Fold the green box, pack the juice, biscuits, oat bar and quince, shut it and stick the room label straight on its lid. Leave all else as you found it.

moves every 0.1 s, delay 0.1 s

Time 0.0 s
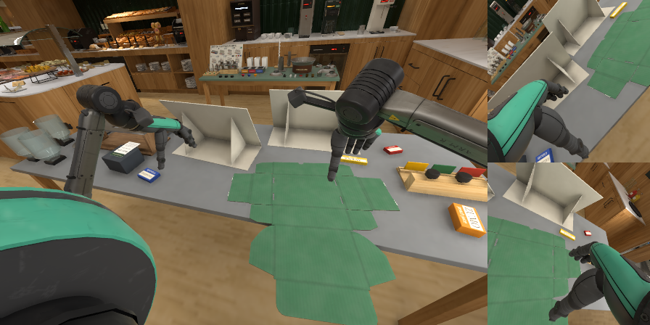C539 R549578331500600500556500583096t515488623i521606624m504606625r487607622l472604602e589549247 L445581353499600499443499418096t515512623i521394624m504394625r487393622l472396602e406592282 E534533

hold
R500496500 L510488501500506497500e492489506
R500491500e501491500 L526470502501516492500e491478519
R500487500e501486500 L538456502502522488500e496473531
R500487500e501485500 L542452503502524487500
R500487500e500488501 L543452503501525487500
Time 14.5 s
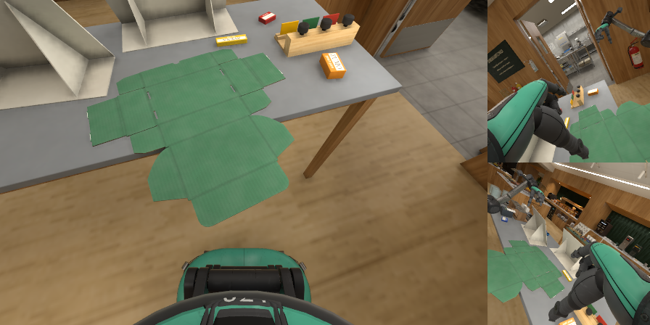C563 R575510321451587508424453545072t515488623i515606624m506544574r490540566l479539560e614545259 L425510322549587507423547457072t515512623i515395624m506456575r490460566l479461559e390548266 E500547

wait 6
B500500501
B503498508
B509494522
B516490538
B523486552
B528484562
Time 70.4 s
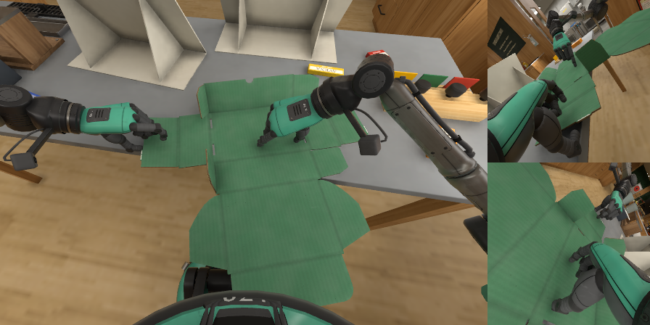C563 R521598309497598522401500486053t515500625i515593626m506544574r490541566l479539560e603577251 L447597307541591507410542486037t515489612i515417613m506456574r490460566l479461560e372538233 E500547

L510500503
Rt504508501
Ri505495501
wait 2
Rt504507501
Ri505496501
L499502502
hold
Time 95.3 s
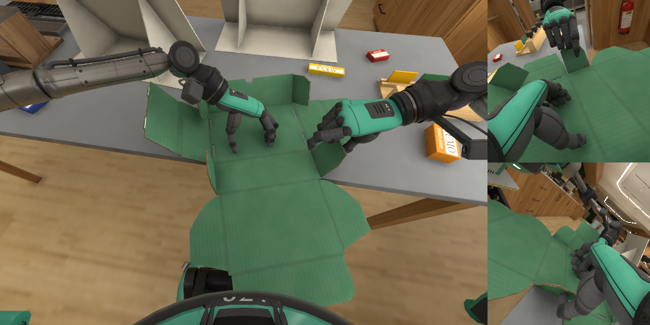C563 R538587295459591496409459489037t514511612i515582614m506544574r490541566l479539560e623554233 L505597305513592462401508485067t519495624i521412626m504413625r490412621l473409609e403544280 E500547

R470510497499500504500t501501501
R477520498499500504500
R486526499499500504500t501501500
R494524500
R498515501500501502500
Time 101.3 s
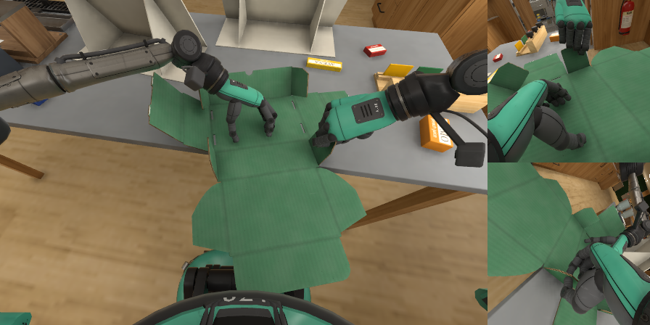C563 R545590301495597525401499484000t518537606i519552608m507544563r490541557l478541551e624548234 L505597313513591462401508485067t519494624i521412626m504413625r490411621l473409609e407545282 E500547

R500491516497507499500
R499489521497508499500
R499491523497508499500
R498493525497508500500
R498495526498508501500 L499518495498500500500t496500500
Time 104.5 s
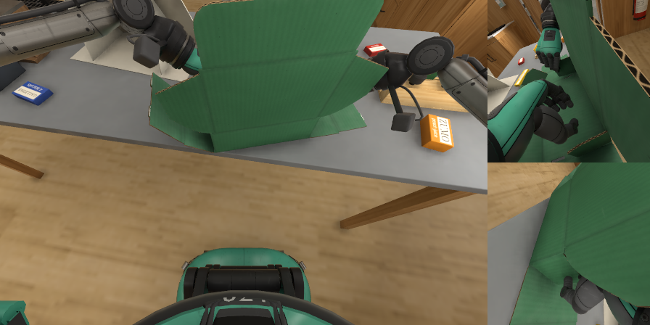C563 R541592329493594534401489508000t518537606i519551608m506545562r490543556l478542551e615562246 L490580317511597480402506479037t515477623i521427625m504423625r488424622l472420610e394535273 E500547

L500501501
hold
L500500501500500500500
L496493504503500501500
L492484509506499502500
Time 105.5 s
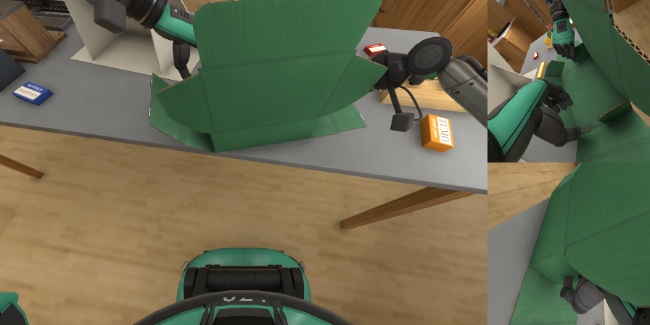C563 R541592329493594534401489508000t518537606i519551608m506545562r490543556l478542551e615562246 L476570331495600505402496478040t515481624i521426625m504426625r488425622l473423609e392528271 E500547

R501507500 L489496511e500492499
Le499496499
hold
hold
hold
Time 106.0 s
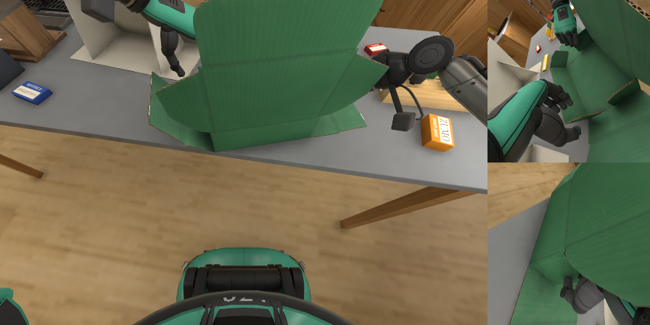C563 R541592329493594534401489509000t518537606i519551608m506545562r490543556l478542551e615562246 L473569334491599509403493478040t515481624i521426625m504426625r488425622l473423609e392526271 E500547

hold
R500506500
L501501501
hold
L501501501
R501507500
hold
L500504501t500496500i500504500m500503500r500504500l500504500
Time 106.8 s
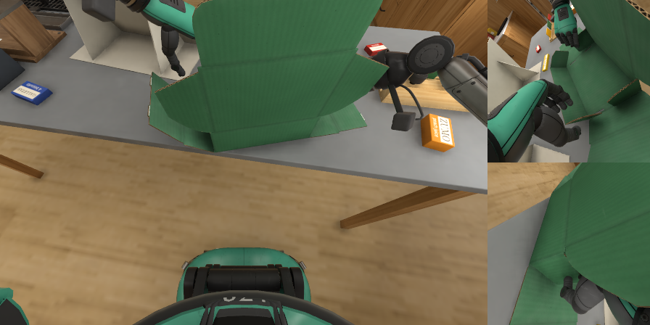C563 R541592329493594534401489509000t518537606i519551608m506545562r490543556l478542551e615562246 L473569334491599509403493478040t515481624i521426625m504426625r488425622l473423609e392526271 E500547

L500516502498500499500t500495500i500505500m500505500r500505500l500505500
L500526503497500499500t500495500i500505500r500505500l500505500
L500528503t500496500i500505500m500505500r500505500l500505500
R500506500 L500523502499500500500t500496500i500505500m500505500r500505500l500505500
L500516500t500496500i500505500r500505500l500505500
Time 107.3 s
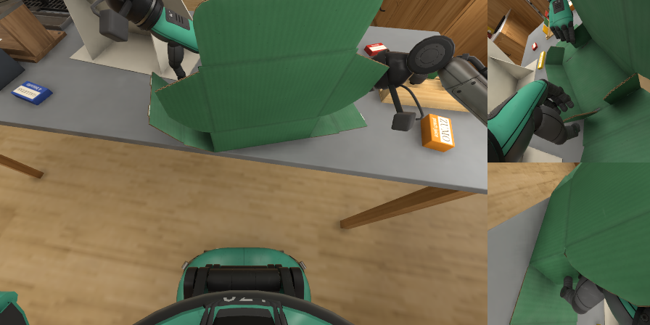C563 R541592329493594534401489509000t518537606i519551608m506545562r490543556l478542551e615562246 L473578334492599506403493478027t515475624i521433625m504432625r488432622l472430609e392530272 E500547

L501510500t500496500i500505500m500505500r500505500l500505500
Lt500496500i500505500m500505500r500505500l500505500
Lt500496500i500505500m500505500r500505500l500505500
Lt500496500i500506500m500505500r500505500l500505500
Rt502520486 Lt500495500i500506500m500505500r500505500l500505500
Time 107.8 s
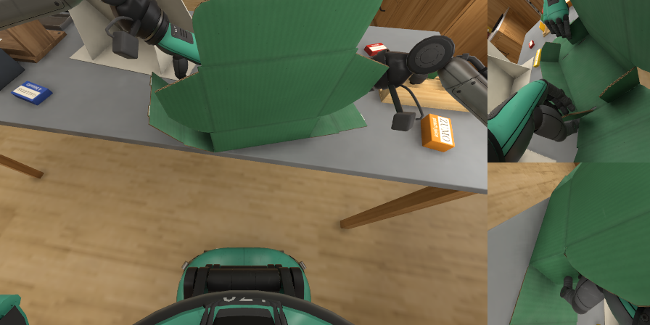C563 R541592329493594534401489509000t518537606i519551608m506545562r490543556l478542551e615562246 L474581334492599506403493479014t515469624i521440626m504439625r488440622l472438609e392531272 E500547

Lt500495500i500506500m500505500r500505500l500505500
Lt500495500i500506500m500505500r500505500l500506500
Lt500501500m500505500r500500499
Lt500501499m500505500
Lt501486495i500507497m500502498r500504498l501505500
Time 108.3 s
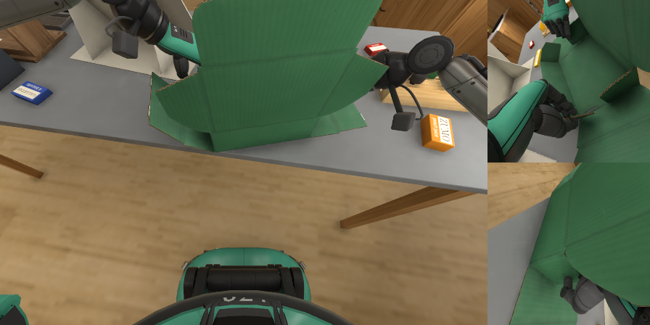C563 R541592329493594534401489509000t518537606i519551608m506545562r490543556l478542551e615562246 L474581334492599506403493479004t515467625i521449626m504446626r488443622l472446609e392531272 E500547

Lt503469487i499514493m500504496r500503499
Lt506458478i498519489m501508494r501504498
Lt506461479i497520489m501511494r501506498
Lt506463480r501507497
Lt506464480r501506497
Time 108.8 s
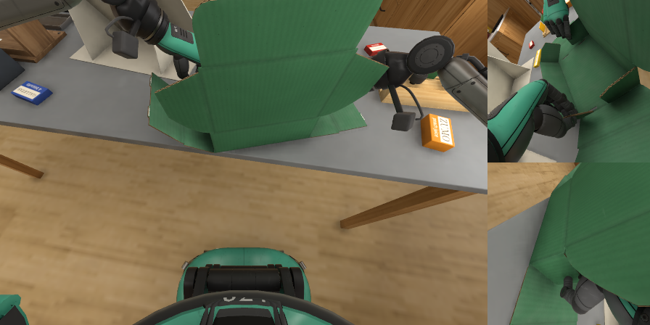C563 R541592329493594534401489509000t518537606i519551608m506545562r490543556l478542551e615562246 L474581334492599506402493479000t515461624i521450625m505446625r488443622l473451609e392531272 E500547

L500501500498500500500i497522488r501507497
L502503495493499499500r500506497
L505506491487499497500e506501505
L507510488484498497500
L507513488483498497500i497522488r501503499
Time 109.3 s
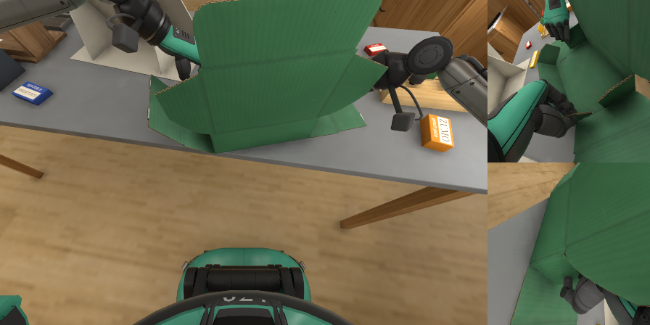C563 R541593329493594534401489509000t518537606i519551608m506545562r490543556l478542551e615563246 L475582332495600495402494479000t515461624i522450625m505447624r487445620l473451609e394532273 E500547

L507518488483498497500i497523487m500509496r501501500l502501499
R500507501 L505521490484499497500t505463479i497521489m500508497l502501499
L502514496
L500507499i498522488m499508496l499501500
hold
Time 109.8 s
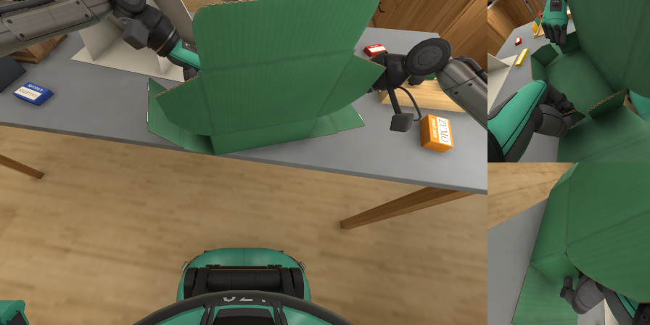C563 R541593329493594534401489508000t518537606i519551608m506545562r490543556l478542551e615563246 L478587327499597475402494479000t517460623i522448626m505448624r488447619l474450609e397536276 E500547

L499504500498499500500
R500506500 Lt504465480i498523488l498502499
hold
L498505501499500501500m502509495l497501500
R497505500501502500500 L496505504500501501500
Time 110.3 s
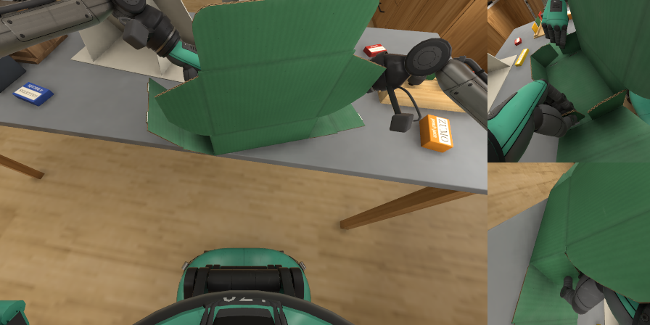C563 R541593329493594534401489509000t518537606i519551608m506545562r490543556l478542551e615563246 L478587327499597474402493479000t516460623i521448625m504448624r488447619l473450609e397536276 E500547

R495504500501504500500 L493505506501502501500l495500500
R492504500501505500500 L491506509502503501500
R490504501501505499500 L490507511502505501500
R489505501500505499500 L489507512502505501500
R489505501500506499500 L488507512503505501500
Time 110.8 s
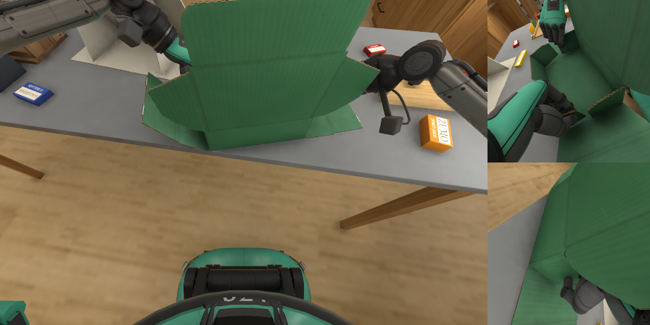C563 R537593329495594535402489516000t518537606i519551608m507545562r490543556l478542551e614564247 L475587331496598479401493487000t517460623i522448625m505448624r488446620l472449610e398536277 E500547

R489505501501507500500 L488507513503505501500
R489505501501506500500 L488507513503505501500
R489505501501506500500 L489507513502505501500
R489504501500506499500 L489506513501504501500
R491505501500505499500 L490506511500503501500
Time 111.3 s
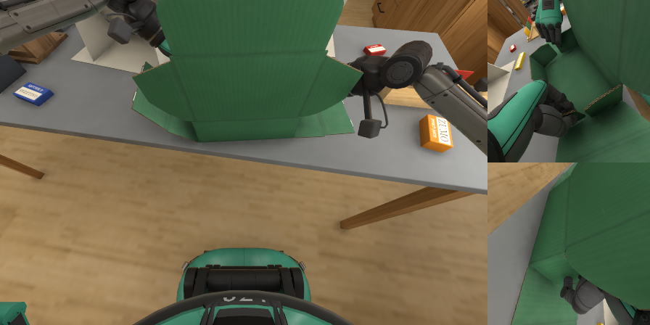C563 R532593330499594535404489526000t518537606i519551608m507545562r490543556l478542551e612566249 L470588337494599485400493497000t517460623i522448625m505448624r488446620l472448610e401537279 E500547

R493505501501504500500 L492506509499502500500
R496505500501502500500
L497506503t503465480r500501500l495502500
R499505500 L497506502499499501500e501497502
hold
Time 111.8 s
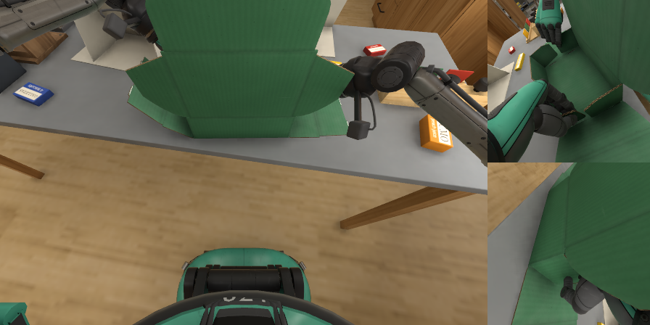C563 R530593330499594535405488529000t518537606i519551608m507545562r490543556l478542551e611566250 L469588339494599485400494500000t517460623i522448625m505448624r488446620l472448610e402537280 E500547

hold
hold
R499505500498500499500t501520487i505480483m500500501
R500506501491500501500
R500507501485501504500
R500508501481501505500
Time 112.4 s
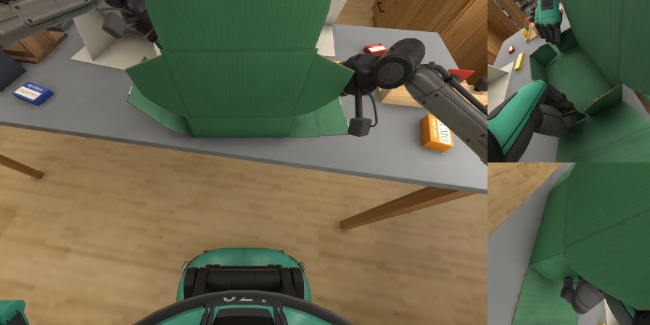C563 R530593330499595531405489529000t518537606i519551608m507545562r490543556l478542551e610566251 L469588339494599485400494500000t517460623i522448625m505448624r488446620l472448610e402536280 E500547

R500507500480500505500
R500508500480499505500
R500508500483500505500 Lt502466481r500502499l495502499
R500508500489500503500
hold
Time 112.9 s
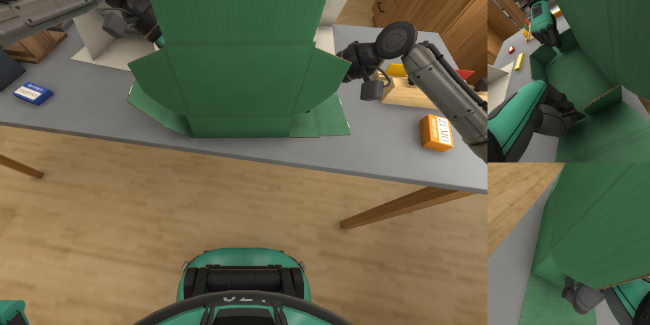C563 R530593329488599499406489533000t516538605i519551608m507545563r490543556l478542551e605568258 L469588339494599485400494500000t516460623i522448625m505448624r488447620l472448610e402536280 E500547

hold
L498505503t501469484i497520490m500509495l496502500
L498503503t500485494i499509496m500504498r500501500l498501500
R500509499 L498494502t500501500i499500500m499500500r500499500l500499500
L498482502i499499500m500499500
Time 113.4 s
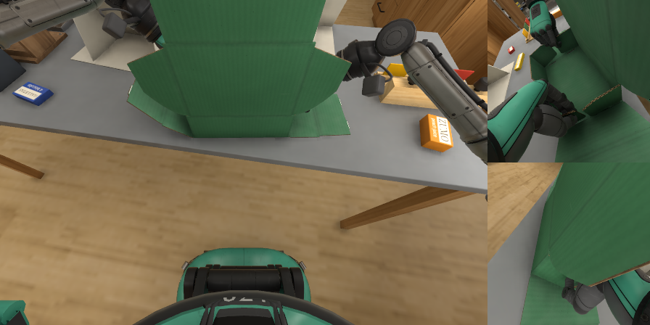C563 R530593329488599499406489534000t516538605i519551608m507545563r490543556l478542551e605568257 L469587339493599485400493500000t516461624i522448626m505447624r488446620l472447610e402536280 E500547

R500509499 L499464502t500501500i500498500m500498500r500498500l501500499
L500452502t500500499i500497500m501498500r500498500l500498499
L499445502t500502499i500496500m500496500r500496500l499497500e503477502
L495446501500499499500t500509500i500488500m500490501r500490500l499491498e501477500
L475456498500499495500t499516500i500484500m499485501r500483500l499483498e488486491
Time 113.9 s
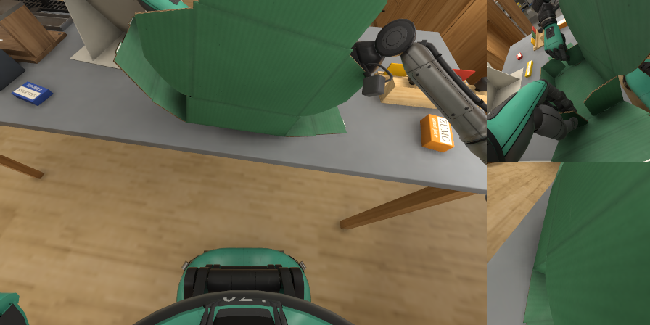C563 R530594329487599498406489533000t516536606i519551607m507545563r490543556l478542551e605568257 L468565338493599484400493500010t516467624i521442625m505441624r488439620l472435611e402527280 E500547

L453470495500499491500t500523500i500481500m499485501r500481501l499482497e475497481
R500508499 L435487492499500488500t500517500i500484500m499484500r500486501l500483498e467506473
L429498491499500487500t500508500r500492501l501493500e468510471
L427504491499500487500r500497500e473512472
L432504492499500487500t500499501e481510479
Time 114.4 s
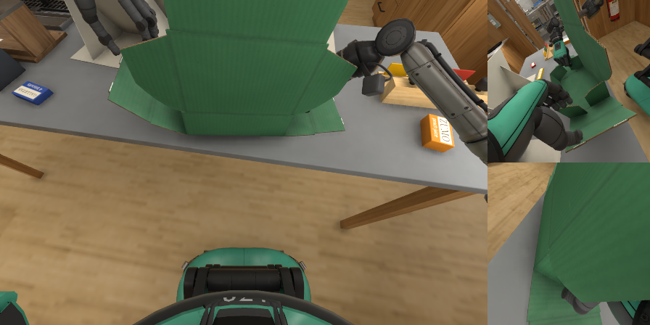C563 R530593329487599498406489534000t516537606i519551607m507545563r490543556l478542551e605568257 L438557335513598484401513499052t515488624i521420626m504420625r488419622l473416609e388529267 E500547

L456503494499501492500e490505488
hold
L500500501
hold
hold
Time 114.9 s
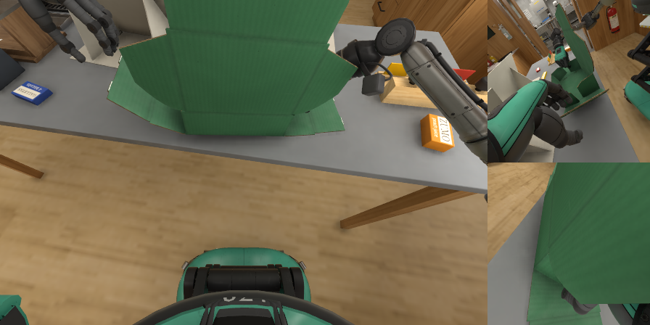C563 R530593329488599498406489534000t516537606i519551607m507545563r490543556l478542551e605568258 L427557333520596483402520500052t515487625i521420626m504420625r488419621l473417609e386530264 E500547

Rt504521487
L500501502
hold
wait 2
R501508499497499499500
R499508499494499500500
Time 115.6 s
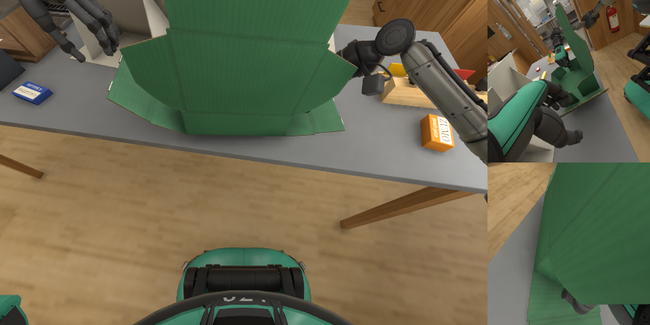C563 R530593329488599497406489533000t516537606i519551607m507545563r490543556l478542551e605568258 L427558333520596483402520500052t515487625i521420626m504420625r488419621l473417609e386530265 E500547

R497508499493498501500
R493508499494496501500
R490508499495494501500
R489508498496493500500
R490508498497493499500
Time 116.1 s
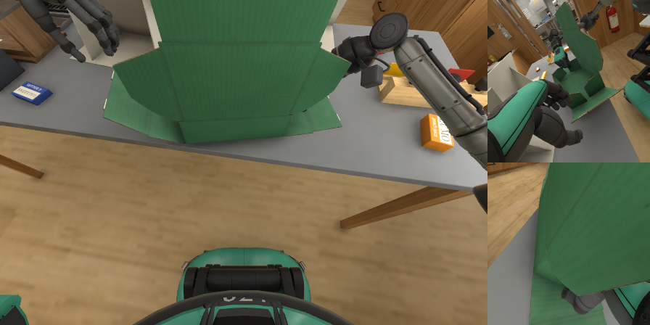C563 R527593329486599491405489529000t516537606i519551607m507545563r490543556l478542550e601568261 L427558333520596483402520500052t515487625i521420626m504420625r488419621l473417609e386530264 E500547

R491507497498493499500
R492507497498494500500
hold
R498508498497498499500
hold
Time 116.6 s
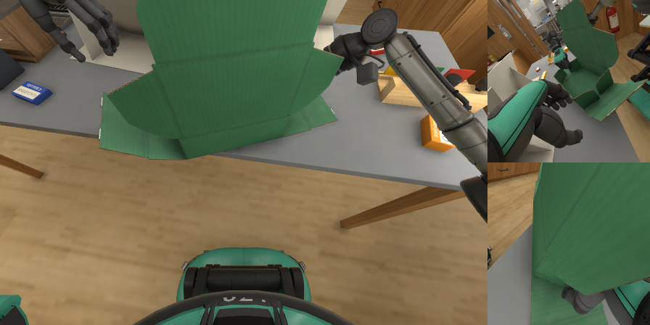C563 R524593328487599490403489522000t516537606i519551607m507545563r490543556l478542550e599569263 L427558333520596483402520500052t515487625i521420626m504420625r488419621l473417609e386530264 E500547

hold
L500501501
hold
L511500496499496502500t500495500i500505500m500505500r500505500l500505500
L531500488497489506500
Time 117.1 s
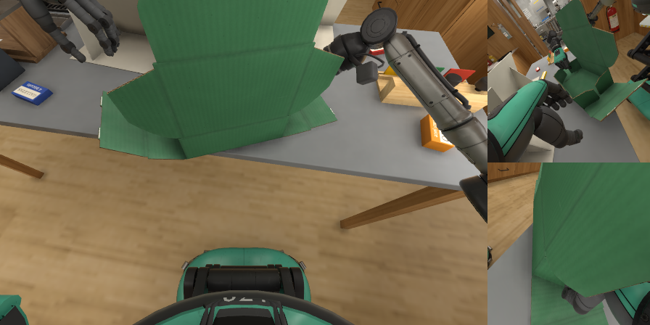C563 R525593328487599490403489522000t516537606i519551607m507545563r490543556l478542550e599569263 L429558333519597483402519498050t515486625i521421626m504421625r488420621l473418609e385530264 E500547

L547500481496484509500t500495500i500505500r500505500l500505500
R498507498 L553499478496482510500t500496499m500501500
Rt506521487i505481484 L551503479497483510500t500488498i499506499m500503500e494493490
L549509480498485510500t500498499i500502499m500501500e498493496
L537523484500491508500t500502500i500499500e499499498
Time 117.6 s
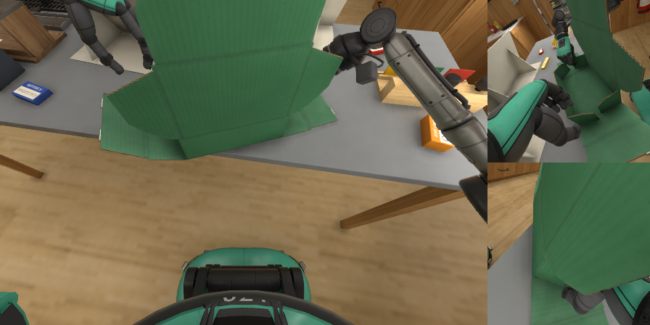C563 R524593329487599490403489522000t516537606i519551608m507545563r490543556l478542550e599569264 L452560322506598481405500470032t515475623i521429625m504426625r488425621l473423609e381528258 E500547

L520540490502500505500e499507499
L505541496503505502500
L499524500
hold
R499507498
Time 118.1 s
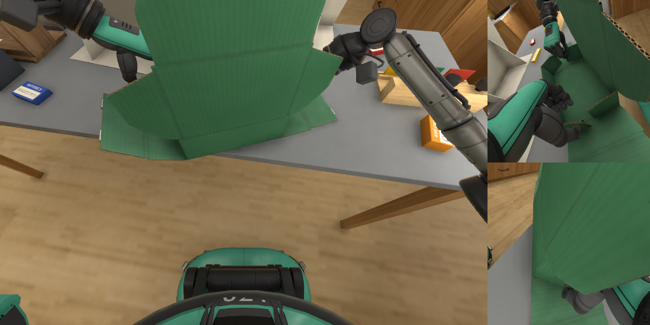C563 R524593328487599490403489522000t516537606i519551608m507545563r490543556l478542550e599569264 L457573319501599484404496471039t515480624i521426625m504426625r488425621l473423609e381531258 E500547

hold
hold
hold
hold
hold
L499511498501500500500t500496500i500505500m500504500r500505500l500505500
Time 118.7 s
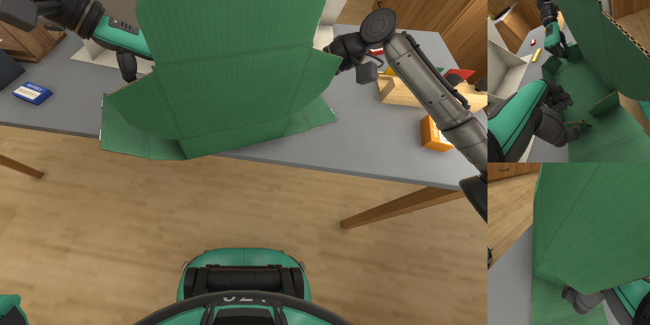C563 R524593328487599490403489522000t516537606i519551608m507545563r490543556l478542550e599569264 L457573319501599484404497471039t515480624i521426625m504426625r488425621l473423609e381531258 E500547

L498522496502500501500
L499527496i500505500m500504500r500505500l500505500
L500523499t500497500i500505500m500504500r500505500l500505500
L501517500t500497500i500505500m500504500r500505500l500505500
L502510501i500505500m500504500r500505500l500505500
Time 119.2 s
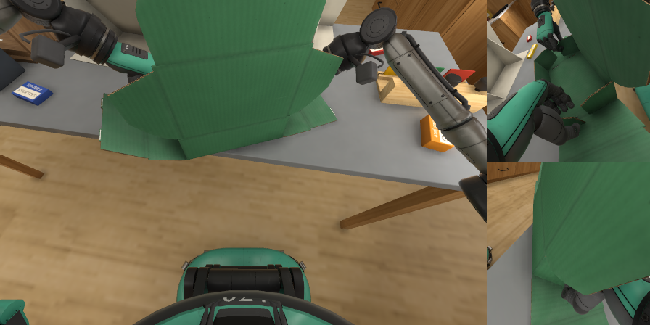C563 R524593328487599490403489522000t516537606i519551608m507545563r490543556l478542550e599569264 L457583318500599486404496471027t516475624i521434625m504432625r488433622l473431609e380534256 E500547

L503505501500501500500t499497500i500505500m500504500r500505500l500505500
L503502501t499497500i500505500m500504500r500505500l499505500
L502501501500501500500t500497500i500505500m500504500r500505500l500505500
L502500501t500496500i500505500m500504500r500505500l500505500
L502500501500501500500t500496500i500505500m500504500r500505500l500505500
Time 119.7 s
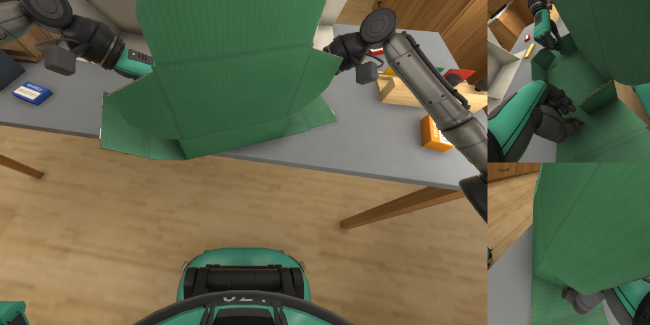C563 R524593328487599490403490522000t516537606i519551608m507545563r490543556l478542550e599569264 L458584318500599486404496473016t515471624i521442626m504438625r488441622l473439609e381534257 E500547

L502500501500502500500t500496500i500506500m500504500r500505500l500505500
Lt500496500i500506500m500505500r500505500l500505500
L501500501t500496500m500505500r500505500l500505500
Lt500496500m500505500
Lt500501500m500505500r500501500l500501500
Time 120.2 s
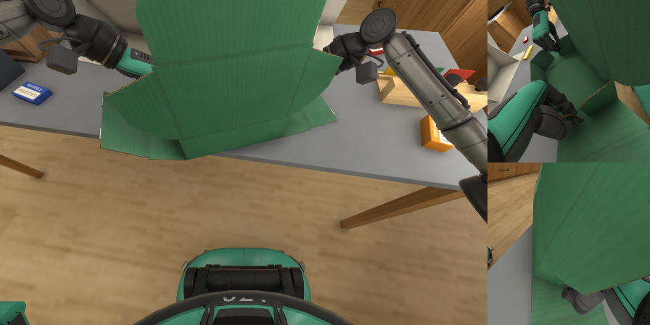C563 R524593328487599490403490522000t516537606i519551608m507545563r490543556l478542550e599569264 L459584318500599486403496474004t515466624i521449626m504445625r488447622l472446609e381535258 E500547

Lt500493498i499504498m500501499r500502499l500501500
Lt502478492i499512495m500504498r500504498
Lt504464483i498519491m500507496r501505497l501502499
Lt505462479i498521489m500508495r501507497l501503499
Rt507521487 Li497523488m501509495
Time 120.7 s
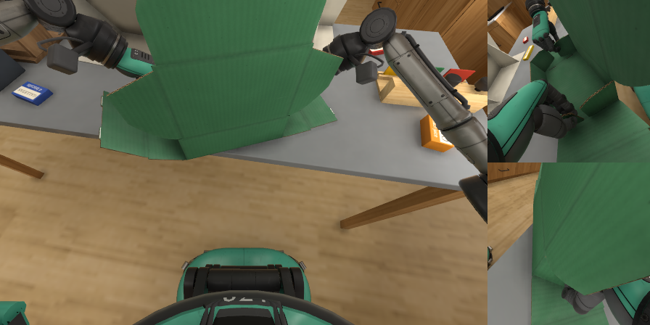C563 R524593328487599490403490522000t516537606i519551608m507545563r490543556l478542550e599569264 L459584318500599486403496475000t515462623i521451625m504448624r488447622l473446609e381535258 E500547

Lr501506497
Lt505464480i497524487r501507497l501503499
hold
hold
R500507498 L501503504500502500500
R502507498498501499500 L504506509500505500500
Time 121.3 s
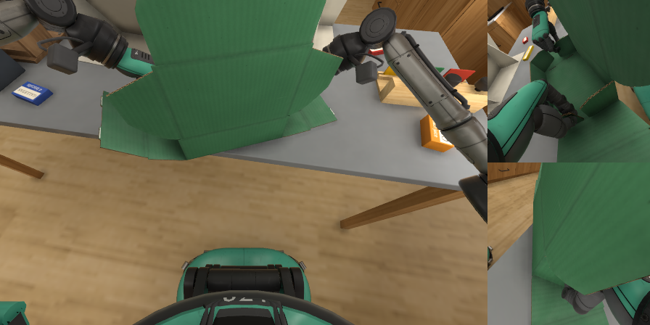C563 R524593328487599490403490522000t516537606i519551608m507545563r490543556l478542550e599569264 L459584318500599486403496475000t515462623i521451625m506449624r487448622l473447609e381535258 E500547

R504507498 L506507513500507500500
R505506499498502500500 L507506515500508500500
R506506499498502500500 L509505517500508501500e515500519
R506506500499503500500 L510504518500508501500i497525486r500502500e517499521
R506506500499503499500 L510502519500508500500
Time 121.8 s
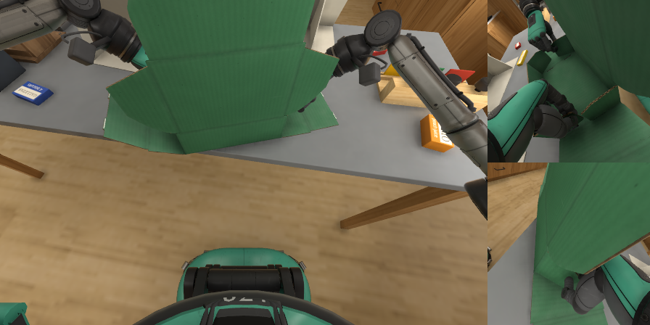C563 R527593328486599490404490526000t517537606i519551608m507545563r490543556l478542551e601569262 L463587326498599485401496489000t517462624i521450626m506451623r488453620l473449608e389536268 E500547

R506505500499503499500 L510501518500508500500i497526486m499505497r500501500
R506505501498503500500 L510500518501508500500r501502499
R505505501499503500500 L510501518501508501500
R505505501499502500500 L509501516500507501500
R504504501499502500500 L508501514500506500500t502464480i497528485m500503499
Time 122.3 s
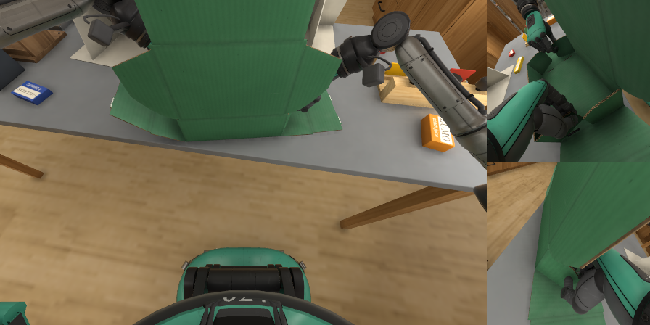C563 R529593328486599491406490532000t518537606i519551608m507545563r490543556l478542551e603568260 L468587335496599486400496502000t518462624i521449626m504452622r489455619l473449608e399537277 E500547

R503504501 L506501511500505500500
R502505500 L505501508500504500500
R502505500498500500500 L504500505
hold
hold
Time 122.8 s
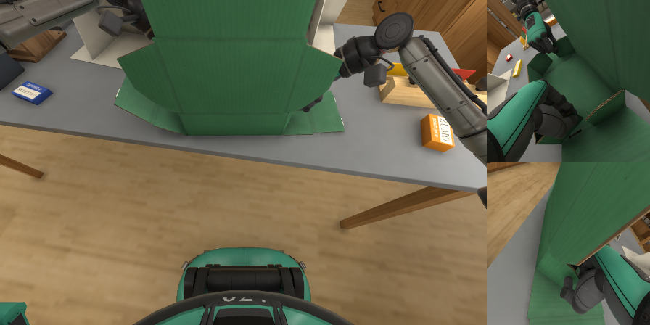C563 R530593329486599491407490534000t518537606i519551608m507545563r490543556l478542551e603568259 L470587338496599486400497507000t518462624i521449626m504453623r489455619l473449608e403537280 E500547

Lt500463479m500501499
R500505500500499499500
R500505499506499497500
R500505499512499495500
R498505499514500494500
R496505501512501495500 Lt500464480
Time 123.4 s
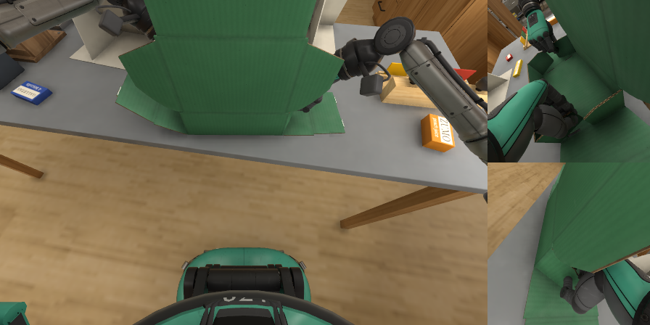C563 R530593329491600502406490533000t519537606i519551608m507545563r490543556l478542551e605568258 L470587338496599486400497507000t517462624i521449626m504452623r489455619l473449608e403537280 E500547

R493505502507502497500
R491505502502502499500
R491505502500502500500
R492505500499502500500
R494505500
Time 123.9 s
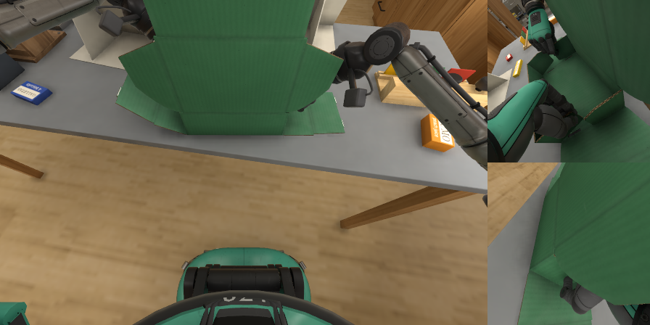C563 R526593330495599511407491536000t518537606i519551607m507545563r490543556l478542551e604568257 L470587339496599486400497507000t517462624i521449626m504452623r489455619l473449608e403537280 E500547

Lt499463480i497529484m500501500
R497505500500501500500
hold
L501500499
R498505500499501501500
